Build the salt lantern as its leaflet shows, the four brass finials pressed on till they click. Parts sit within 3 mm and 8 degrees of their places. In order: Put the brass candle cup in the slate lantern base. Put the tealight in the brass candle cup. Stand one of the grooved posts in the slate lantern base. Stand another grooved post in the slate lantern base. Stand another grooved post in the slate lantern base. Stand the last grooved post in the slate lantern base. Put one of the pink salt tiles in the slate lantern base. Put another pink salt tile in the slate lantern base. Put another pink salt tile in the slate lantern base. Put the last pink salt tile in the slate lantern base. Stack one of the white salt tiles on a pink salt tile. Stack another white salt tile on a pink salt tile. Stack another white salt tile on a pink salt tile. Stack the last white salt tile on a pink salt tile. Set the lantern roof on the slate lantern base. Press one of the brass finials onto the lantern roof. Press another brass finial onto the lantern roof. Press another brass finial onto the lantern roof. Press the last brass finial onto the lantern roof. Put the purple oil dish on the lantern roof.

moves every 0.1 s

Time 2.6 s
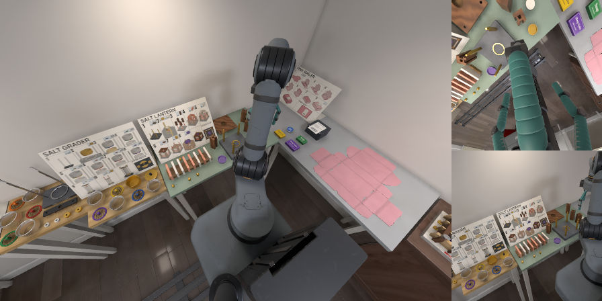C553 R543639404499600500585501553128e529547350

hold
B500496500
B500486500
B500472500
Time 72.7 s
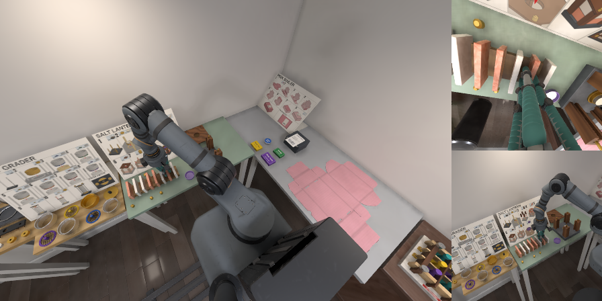C553 R411699355500600500498500600020e438575339

R500487500
R501479500
R504473501
R513465506
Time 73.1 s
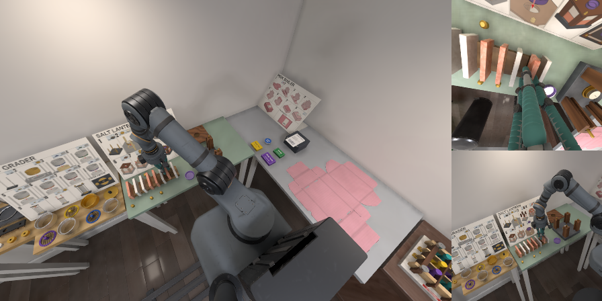C553 R412691355499600500498500600020e442569337

R523458510
R533456515
R540457518499501499500
R545461521
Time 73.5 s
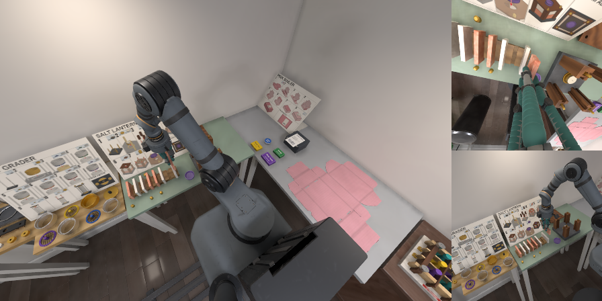C553 R424672361498600500498500600020e458556337

R546466522
R544472520
R541478518
R537485517
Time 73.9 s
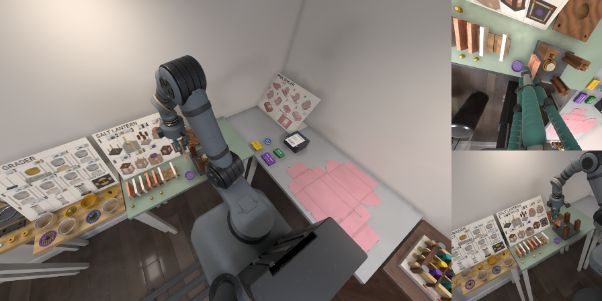C553 R442660369499600500499500600020e475548338

R532492515e518495502
R523501511
R514507507
R507509503
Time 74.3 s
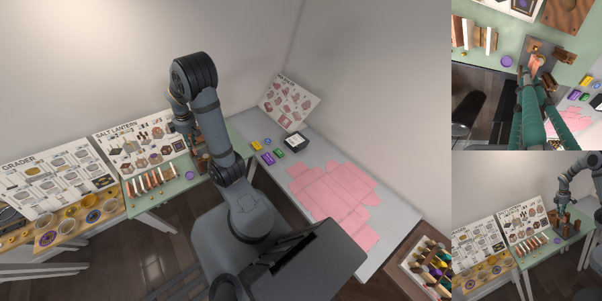C553 R452659374499600499499501600020e481547340

R503507501
R500504500
hold
hold
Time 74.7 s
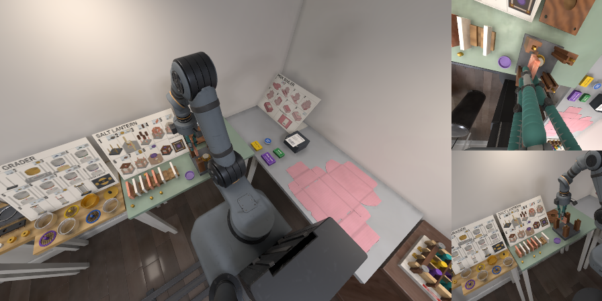C553 R453662375499600499499501600020e480548341

hold
hold
R500503500
R500507500
R499511499
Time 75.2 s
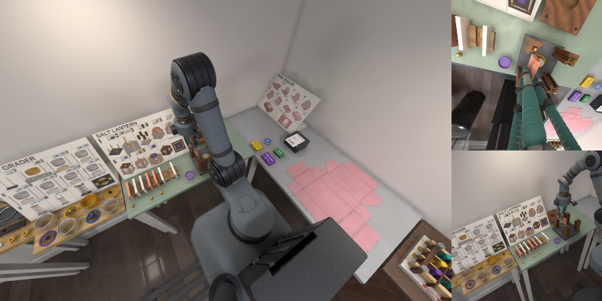C553 R453664375499600499499501600020e479548341

R499513500
R499513500
R500512500
R500513500501499500500
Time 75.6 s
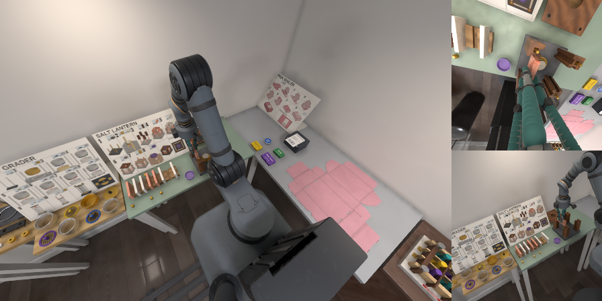C553 R453669375500600499499501600020e477550344

R500517499
R499523499500500500500
R499529500
R499530500
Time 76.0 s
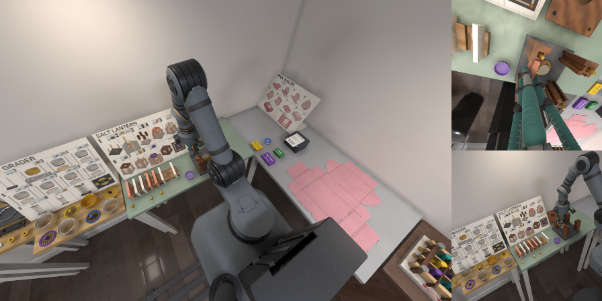C553 R452680375500600500498500600020e472555349

R499528500
R499524499
R499520499
R499516499
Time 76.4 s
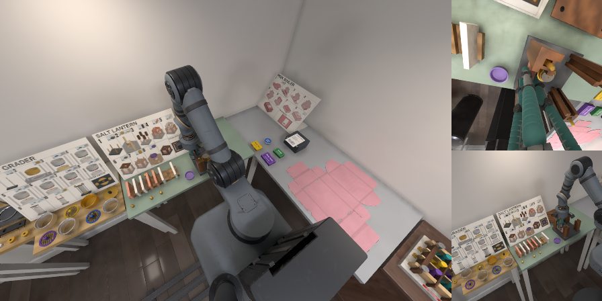C553 R453690374500600500498500600020e468562355

R499512499
R499508499
R499505500
hold
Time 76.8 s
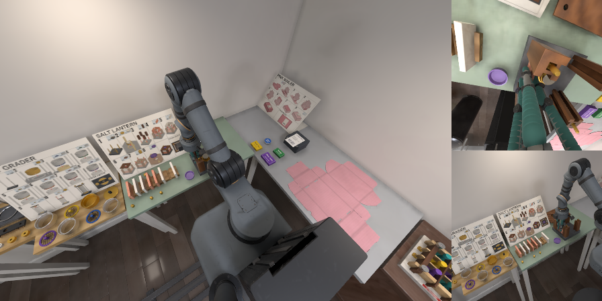C553 R452693375500600500498500600020e466564357

hold
R499503500500500501510
hold
hold
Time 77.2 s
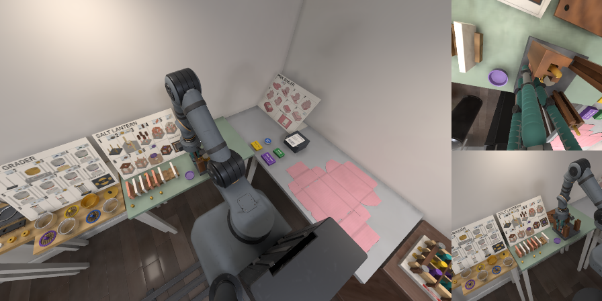C553 R452694375499600500498500600029e466565357

hold
hold
R501494500
R500488500
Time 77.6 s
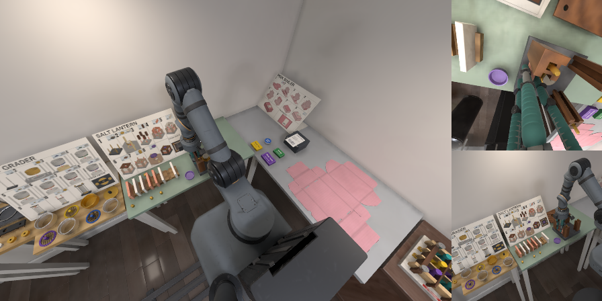C553 R453692374499600500498500600030e467564357

R498481499
R495477497
R484480492
R472487486499500499503
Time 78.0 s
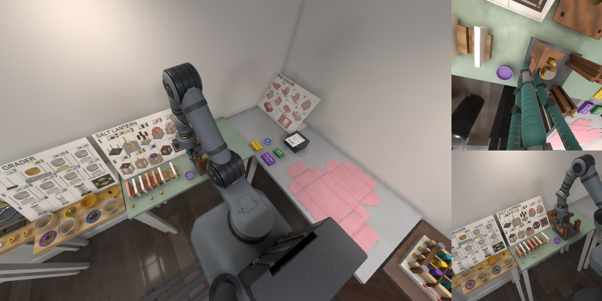C553 R448684372499600500498500600030e468558351

R458493480
R449496476
R446498474
R445500473
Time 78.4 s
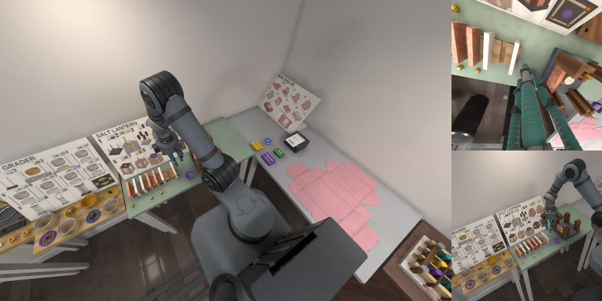C553 R427682362500600499499501600033e456560342

R445503473
R446505474
R451507476501500501500
R457508479
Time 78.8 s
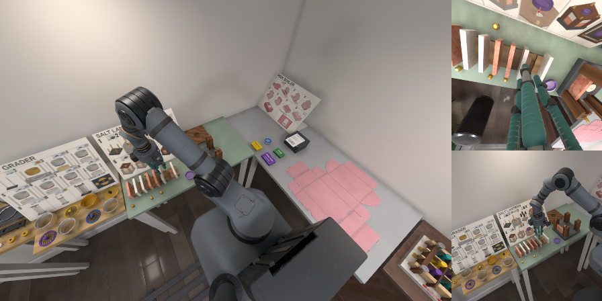C553 R405684350501600500499500600033e442566333

R466509484
R475509488
R484509493
R492507497
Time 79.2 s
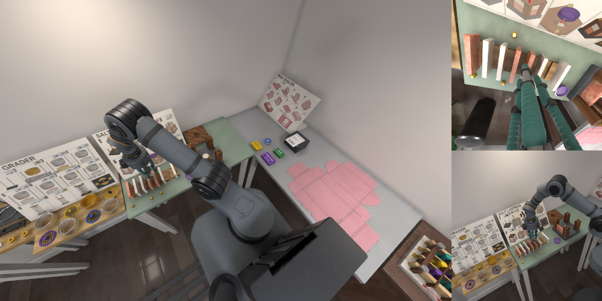C553 R396688346500600500499500600033e434572329

R497504499
hold
hold
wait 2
R501504500
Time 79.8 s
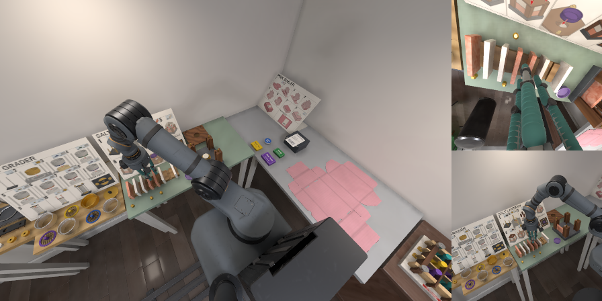C553 R395689345500600500498500600033e433572329

R502508500
R501513500
R500517500
R500517500
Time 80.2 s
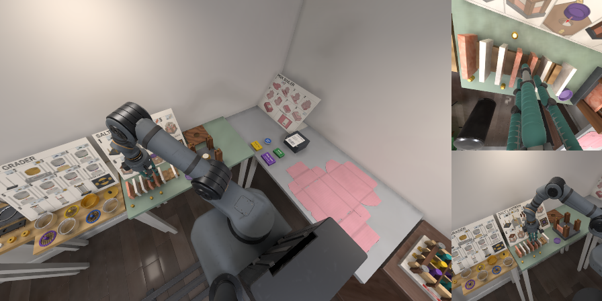C553 R396694345500600500498500600033e431576330

R500514500
R500509500
R500506500
hold
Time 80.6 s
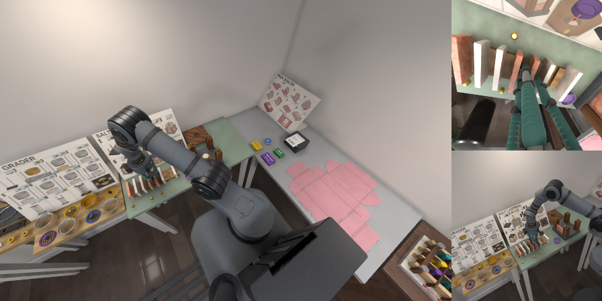C553 R396699345500600500498500600033e430579330

hold
R500500500500500501478
hold
hold
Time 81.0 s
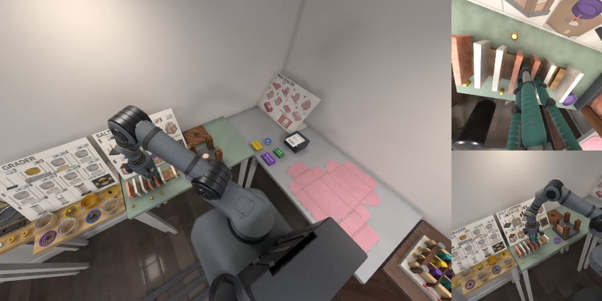C553 R396699345499600500498500600027e430579330

hold
hold
hold
hold
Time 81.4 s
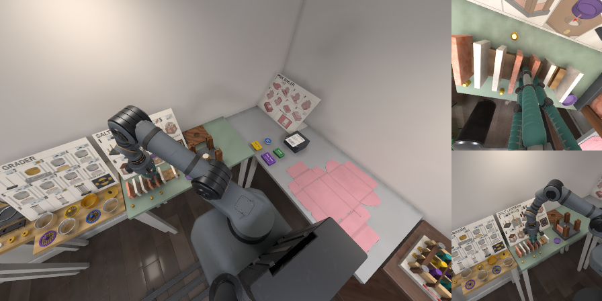C553 R396699345499600500499500600020e430578330

hold
hold
hold
R500494500
R500488500
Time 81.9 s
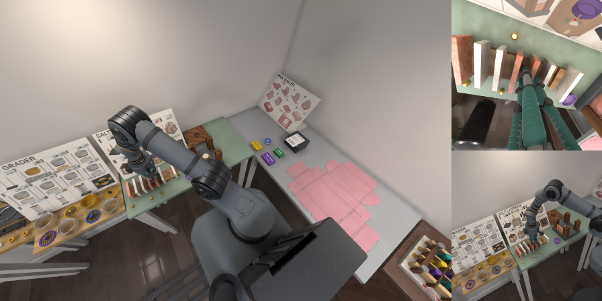C553 R396698345499600500498500600020e430578330

R501481500
R504475501
R512467506
R522460512
